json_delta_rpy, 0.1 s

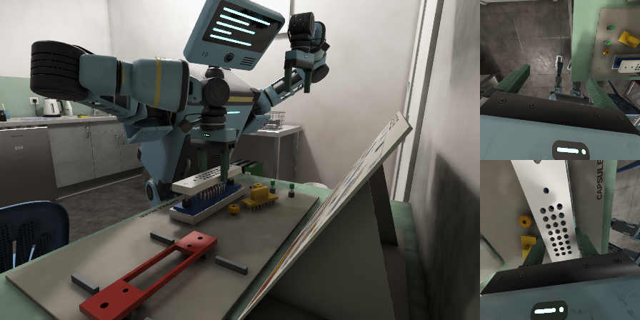R 390 -221 90, 1 0 -100, -97 -26 -1, 56. L 370 177 322, 0 0 -100, 0 -100 0, 110. Base. Camera 898 -627 282, -69 69 -23, 70 71 2

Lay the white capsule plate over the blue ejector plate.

{"right": {"position": {"x": 0.0, "y": 0.0, "z": -6.9}, "grip": 0.42}}
